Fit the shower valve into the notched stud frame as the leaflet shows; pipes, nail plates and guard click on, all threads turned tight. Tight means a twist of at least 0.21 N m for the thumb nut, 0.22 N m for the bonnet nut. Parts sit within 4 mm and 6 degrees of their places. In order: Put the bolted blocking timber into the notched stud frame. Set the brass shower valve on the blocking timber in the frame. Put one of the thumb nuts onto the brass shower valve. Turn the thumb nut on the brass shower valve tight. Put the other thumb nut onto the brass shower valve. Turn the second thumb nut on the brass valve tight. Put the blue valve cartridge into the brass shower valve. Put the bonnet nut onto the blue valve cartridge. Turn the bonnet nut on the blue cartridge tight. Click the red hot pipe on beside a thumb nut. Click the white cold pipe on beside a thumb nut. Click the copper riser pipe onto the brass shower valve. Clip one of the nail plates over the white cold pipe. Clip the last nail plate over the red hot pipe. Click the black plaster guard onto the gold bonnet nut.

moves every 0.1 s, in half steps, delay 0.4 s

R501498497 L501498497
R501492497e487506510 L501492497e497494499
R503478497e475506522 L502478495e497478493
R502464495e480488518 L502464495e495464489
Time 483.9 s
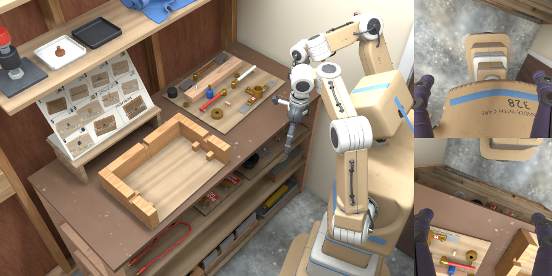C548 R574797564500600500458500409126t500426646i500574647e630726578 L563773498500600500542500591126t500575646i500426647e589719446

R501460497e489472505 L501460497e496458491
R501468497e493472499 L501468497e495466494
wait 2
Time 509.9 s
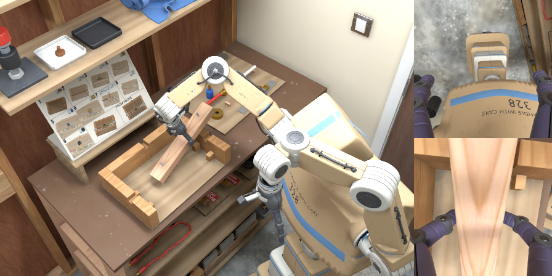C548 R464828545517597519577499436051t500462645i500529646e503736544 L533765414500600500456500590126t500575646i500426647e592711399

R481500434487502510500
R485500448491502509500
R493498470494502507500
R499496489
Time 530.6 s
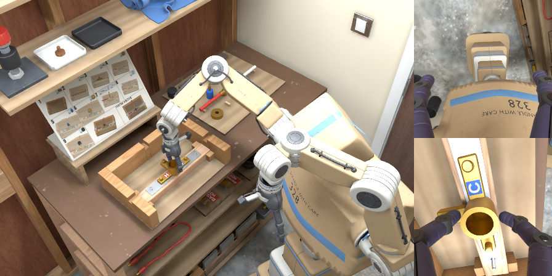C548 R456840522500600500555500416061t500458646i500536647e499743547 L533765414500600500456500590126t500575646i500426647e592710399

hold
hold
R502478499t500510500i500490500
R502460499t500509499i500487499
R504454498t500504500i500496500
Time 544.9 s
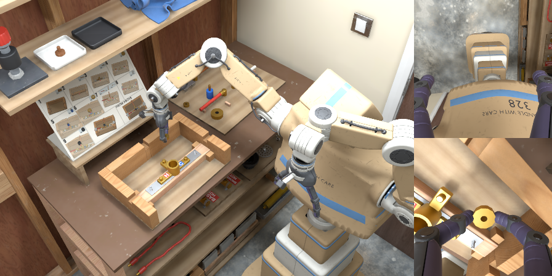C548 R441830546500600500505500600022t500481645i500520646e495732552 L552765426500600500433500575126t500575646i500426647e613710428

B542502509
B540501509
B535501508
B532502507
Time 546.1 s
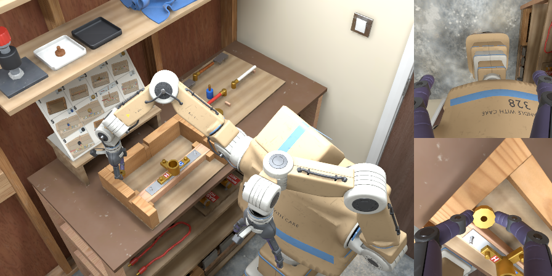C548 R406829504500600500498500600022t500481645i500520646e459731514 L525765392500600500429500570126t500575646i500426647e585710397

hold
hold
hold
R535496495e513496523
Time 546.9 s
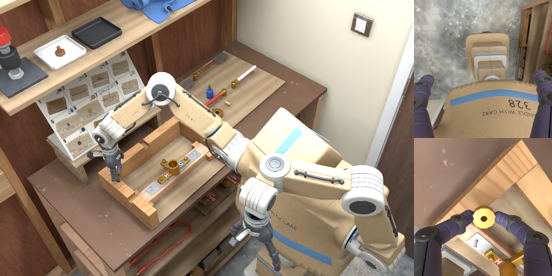C548 R407830502500600500498500600022t500481645i500520646e459731514 L523765390500600500429500570126t500575646i500426647e584710396

R594526490502498499500e523514545
R567536493e505516524
R544538495500500500500e491518513
R523524498e490512507
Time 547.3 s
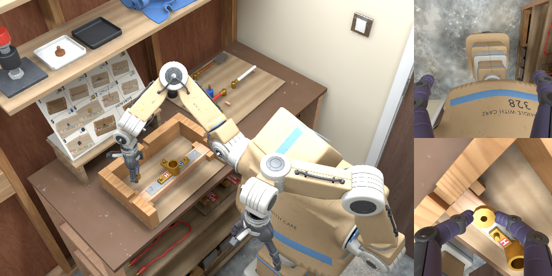C548 R428830501499600500497500600022t500481645i500520646e468731528 L524765390500600500428500570126t500575646i500426647e584711396

R511506499
R504498500
hold
hold
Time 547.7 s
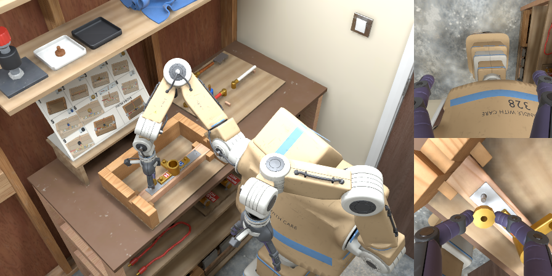C548 R437838500499600500497500600022t500481645i500520646e468733532 L524765390500600500429500570126t500575646i500426647e584710396

hold
R487502500499500498500
R471506500
R478508499
R493508499
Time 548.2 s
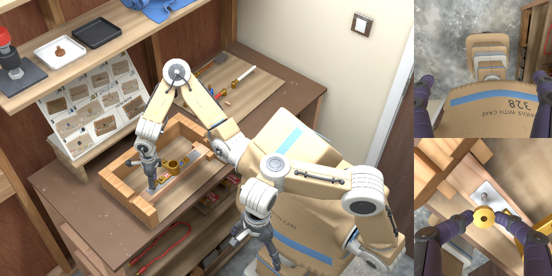C548 R438838500499600500497500600022t500481645i500520646e468734532 L524765390500600500429500570126t500575646i500426647e584710396

R503506501
R504502500
R504502500
R502502499
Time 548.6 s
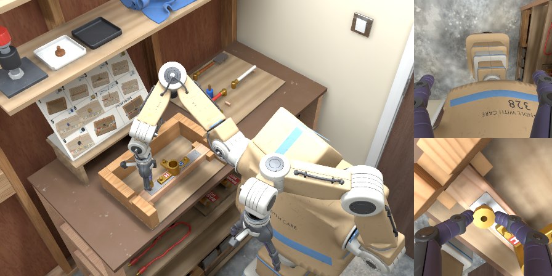C548 R433840500500600500497500600022t500481645i500520646e465736531 L524765390500600500429500570126t500575646i500426647e584710396

R502504499
R502502499
R503500501
hold
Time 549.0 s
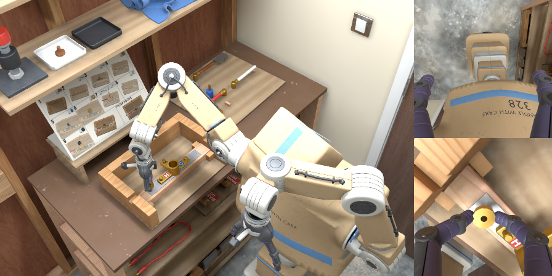C548 R433842500500600500497500600022t500481645i500520646e464737531 L524765390500600500429500570126t500575646i500426647e584710396

hold
hold
hold
hold
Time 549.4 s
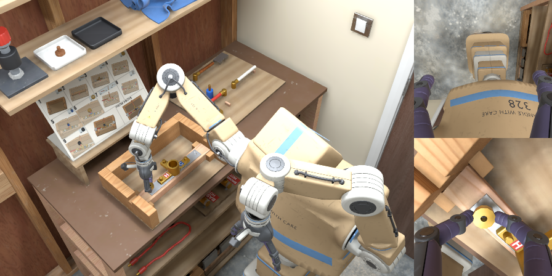C548 R433843500500600500497500600022t500481645i500520646e464737531 L524765390500600500429500570126t500575646i500426647e584710396

R502496499
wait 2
R502506499
R502514499t500512496i500479492
R503514501
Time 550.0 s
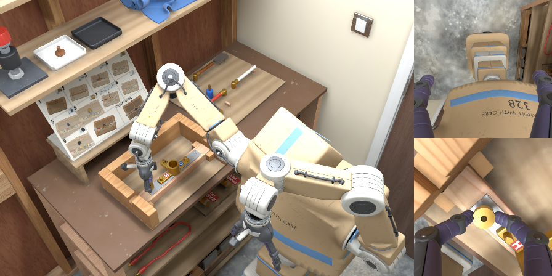C548 R433843500500600500497500600022t500481645i500520646e464737531 L524765390500600500429500570126t500575646i500426647e584710396

R503508501
hold
hold
R500500500500544500500
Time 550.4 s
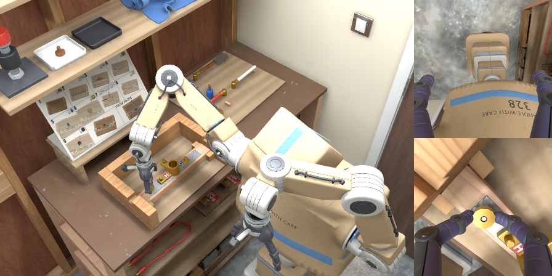C548 R433845500500600500497500600022t500481646i500520646e462739531 L524765390500600500429500570126t500575646i500426647e584710396

R500500500500586500500
R500500500500606500500
R500500500500608500500
R500500500501608502500
R500500500501608502500
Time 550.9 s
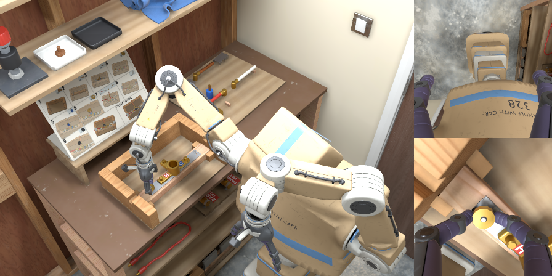C548 R433845500500600500518500598022t500481646i500520646e462740532 L524765390500600500429500570126t500575646i500426647e583710396

R500500500500608500500
R500500500500606500500e496510502
R500500500500608500500
R500500500500610500500
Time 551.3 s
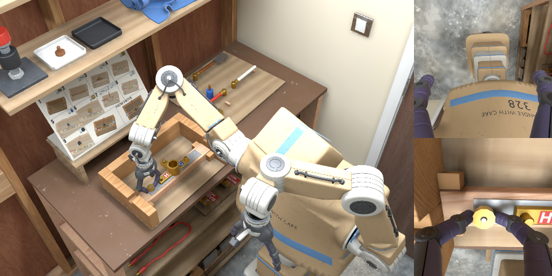C548 R433845500500600500582500557022t500481646i500520646e462743534 L524765390500600500429500570126t500575646i500426647e583710396

R501500502500610500500
R503500501500610500500
R503500501500610500500
R502500499500610500500
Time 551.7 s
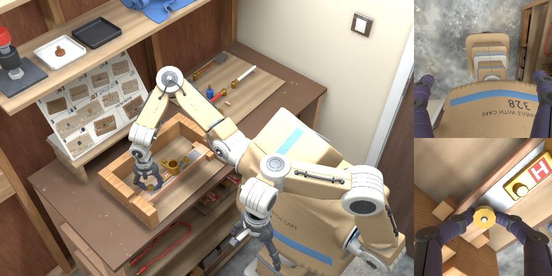C548 R433845500500600500599500484022t500482646i500520646e462745536 L524765390500600500429500570126t500575646i500426647e583711396

R502500499500608500500
R502500499500608500500
R502500499500608500500
R502500499500608500500
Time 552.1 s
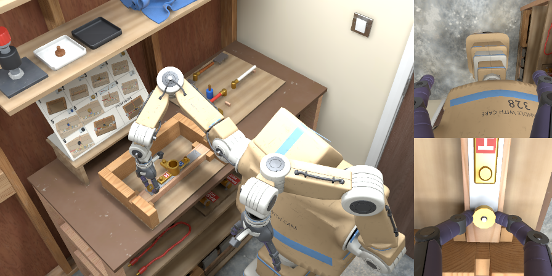C548 R433845500500600500558500418022t500482646i500520646e461748538 L524765390500600500429500570126t500575646i500426647e583711396

R502500499500608500500e496508502
R502500499500608500500
R502500499500608500500
R502500499500608500500
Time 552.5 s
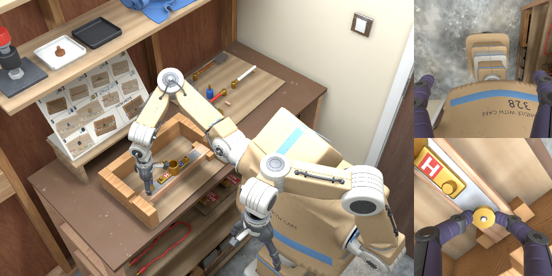C548 R433846500500600500483500401022t500481646i500520646e461751539 L524765390500600500429500570126t500575646i500426647e583711396

R502500499500610500500
R502500499501602502500
R502500499501566502500
hold
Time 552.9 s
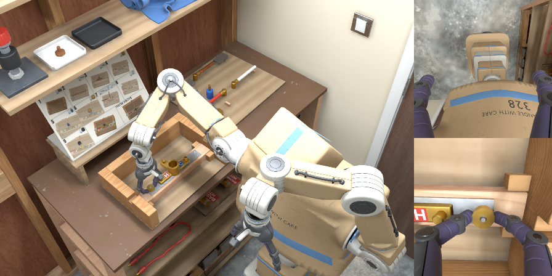C548 R433846500500600500419500442022t500480646i500519646e461752540 L524765390500600500429500570126t500575646i500426647e583711396

hold
hold
Rt500507498i500490497
Rt500499500i500499500
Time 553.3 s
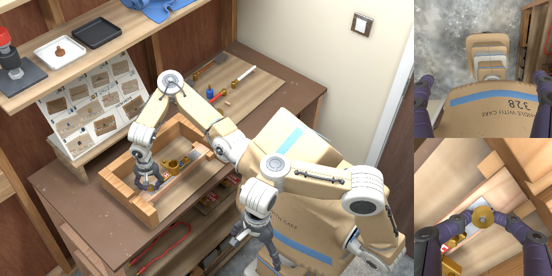C548 R433846500500600500400500496022t500480646i500519646e460754540 L524765390500600500429500570126t500575646i500426647e583711396

Rt500498500i500502500
R504500500t500496500i500504500
Rt500495500i500507500
Rt500495500i500507501
Rt500497500i500504501
hold
R503496501500478500500
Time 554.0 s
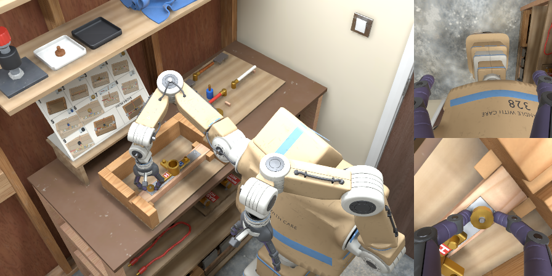C548 R433846500500600500400500496029t500476646i500521646e460754540 L524765390500600500429500570126t500575646i500426647e584710396

R503496501500434500500t500501500
R502498499500404500500
R504498498500394500500
R503496501500392500500e501486493
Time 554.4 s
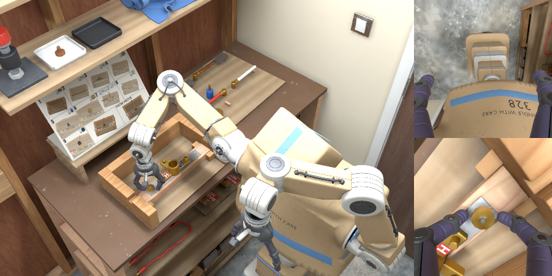C548 R433846500500600500400500494038t500472646i500527647e461754540 L524765390500600500429500570126t500575646i500426647e584710396

R503496501500390500500
R503496501500392500500
R504496498500390500500
R504496500500392500500
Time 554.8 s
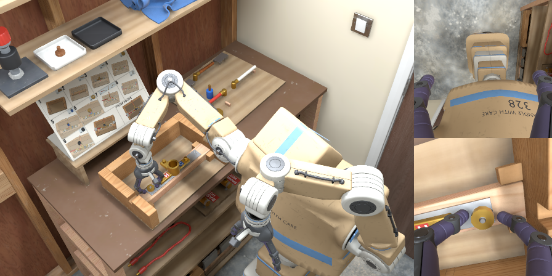C548 R433846500500600500426500433037t500473646i500527647e461752539 L524765390500600500429500570126t500575646i500426647e584710396

R503498501500392500500
R503498501500392500500
R503496501500394500500
R504496500500392500500e499484489
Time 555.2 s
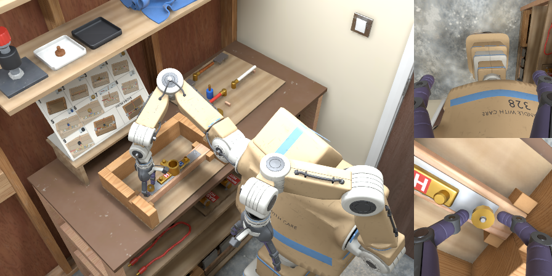C548 R433846500500600500497500400037t500473646i500527647e461750538 L524765390500600500429500570126t500575646i500426647e584711396

R504496500500392500500
R502496499500392500500
R502496499500392500500
R503498501500390500500
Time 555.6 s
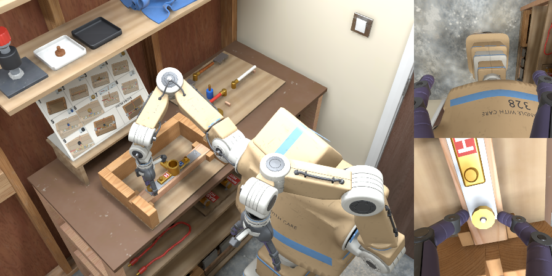C548 R433846500500600500569500428037t500473646i500527647e461747537 L524765390500600500429500570126t500575646i500426647e584710396

R504498500498390501500
R503496501498390501500
R502496499500390500500
R503496501500392500500
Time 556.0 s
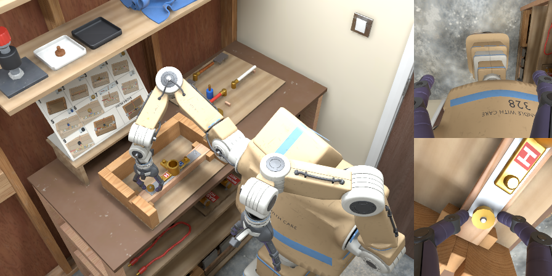C548 R433846500500600500600500498037t500473646i500527647e461745535 L524765390500600500429500570126t500575646i500426647e584710396

R503496501500392500500e500486487
R504496500498392501500
R504496498498392501500
R503496501498392501500
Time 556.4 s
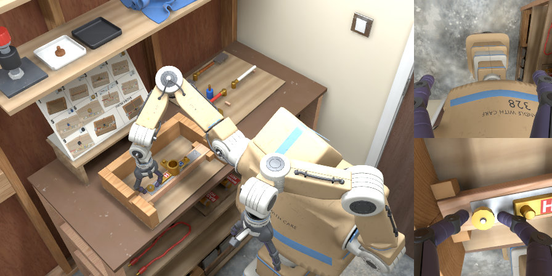C548 R433846500500600500570500571036t500473646i500526647e461743534 L524765390500600500429500570126t500575646i500426647e584710396

R503498501500390500500
R502496499500408500500
R502494499500440500500
R503494501500468500500
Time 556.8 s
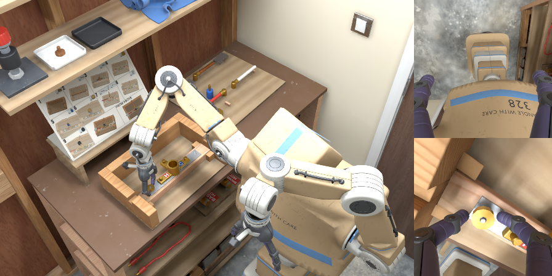C548 R433846500500600500499500600036t500473646i500526647e462740531 L524765390500600500429500570126t500575646i500426647e584711396

R503494501498486501500
hold
hold
hold
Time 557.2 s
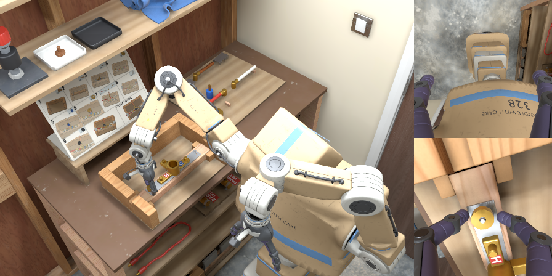C548 R433846500500600500445500583036t500473646i500526647e462738530 L524765390500600500429500570126t500575646i500426647e584711396

R504498500
R507498501
hold
hold
hold
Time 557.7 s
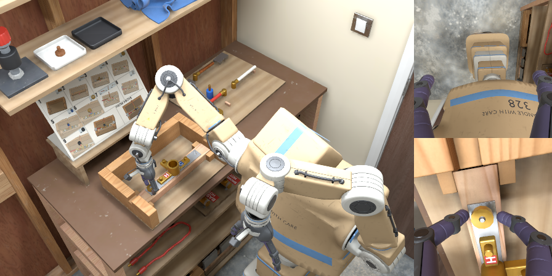C548 R433845500500600500442500581036t500473646i500526647e462738530 L524765390500600500429500570126t500575646i500426647e584711396

Rt500506500i500495500
hold
Rt500506500i500495500
Rt500506500i500495500
Rt500501500i500495500
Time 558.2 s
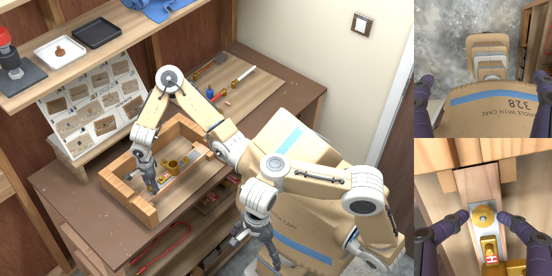C548 R434846500500600500442500581036t500473646i500526647e463738531 L524765390500600500429500570126t500575646i500426647e584711396

Rt500503499i500496499
Rt500509497i500488496
Rt500515494i500481492
R502498499500524500500t500516493i500479491 L504498500
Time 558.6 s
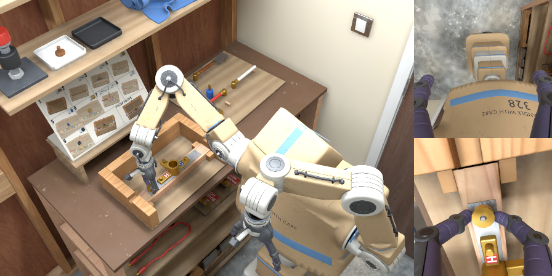C548 R434845500500600500442500581025t500479647i500521647e463738531 L524765390500600500429500570126t500575646i500426647e584711396

R502498499502568499500t500516494
R503496501503600501500i500479492e497506503
R503496501501610502500
R503496501501610502500
R503496501500610500500
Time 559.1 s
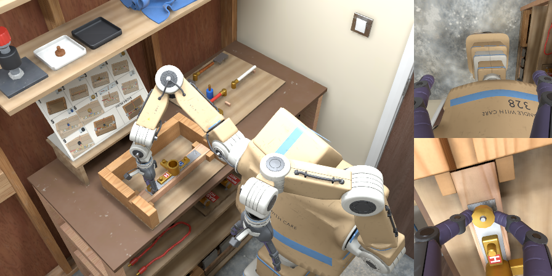C548 R434846500501600500462500592022t500481646i500519646e462739531 L524765390500600500429500570126t500575646i500426647e584711396

R503496501500610500500
R503496501500612500500
R503498501500614500500
R503496503502610499500
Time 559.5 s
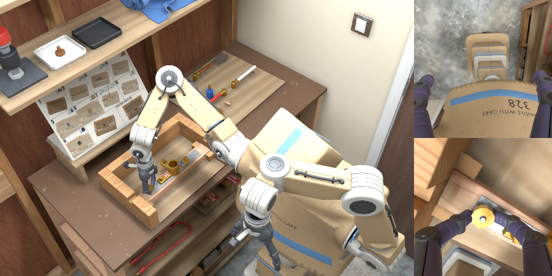C548 R433846500500600500540500592022t500480646i500519646e462741533 L524765390500600500429500570126t500575646i500426647e584711396

R505496502502608499500e496506502
R504498500502612499500
R505496502500612500500
R505496502500612500500
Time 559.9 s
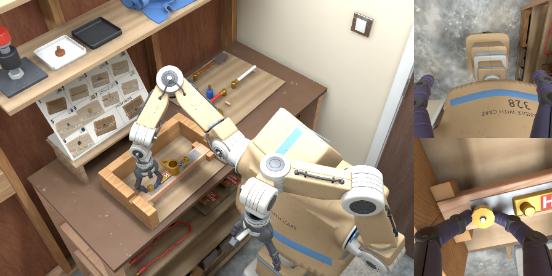C548 R433846500500600500594500534022t500480646i500519646e462744535 L524765390500600500429500570126t500575646i500426647e584711396

R505498502500610500500
R505498502502610499500
R507496501502612499500
R507496501500612500500
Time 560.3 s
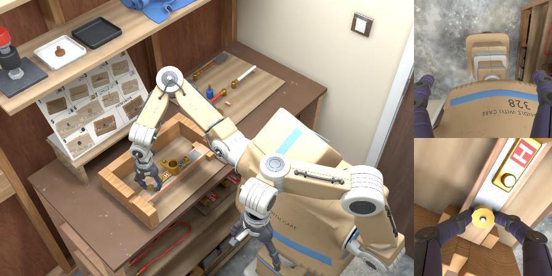C548 R433846500500600500589500454022t500480646i500519646e462746537 L524765390500600500429500570126t500575646i500426647e584711396

R507498501500610500500
R506498499500610500500
R506496499499612498500e496508502
R506496499499610498500
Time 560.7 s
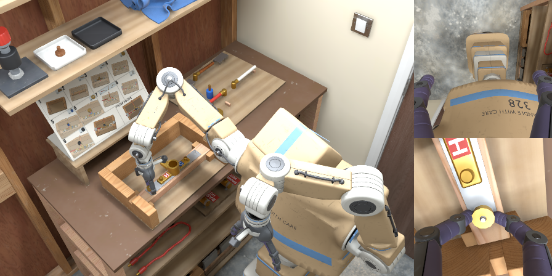C548 R433846500500600500527500404022t500481646i500520646e462749538 L524765390500600500429500570126t500575646i500426647e584711396

R504498500500610500500
R504498500500610500500
R504496498500614500500
R504498498500612500500
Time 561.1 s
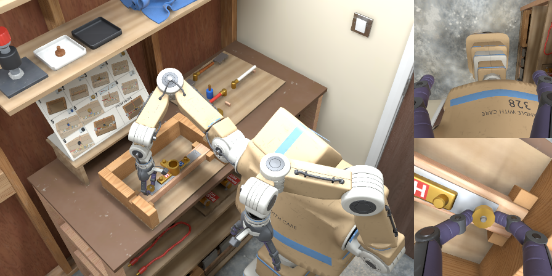C548 R433846500500600500449500414022t500481646i500520647e461751539 L524765390500600500429500570126t500575646i500426647e584710396

R504498498500588500500
R504496498500542500500
R504496498500512500500
hold
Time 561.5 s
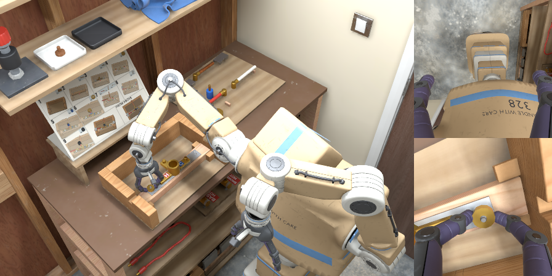C548 R433846500500600500402500478022t500481646i500520647e461753540 L524765390500600500429500570126t500575646i500426647e584710396

hold
Rt500508497i500489496
Rt500499500i500499500
Rt500498500i500502500
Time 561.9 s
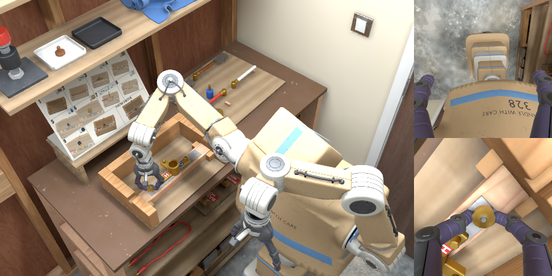C548 R434846500500600500400500497025t500480646i500521647e461754541 L524765390500600500429500570126t500575646i500426647e584710396

Rt500496500i500504500
Rt500493500i500506500
R503498501i500506500
Ri500503500
Rt500499500
R503496501501476502500
R503496501501434502500i500499500
R503496501500404500500
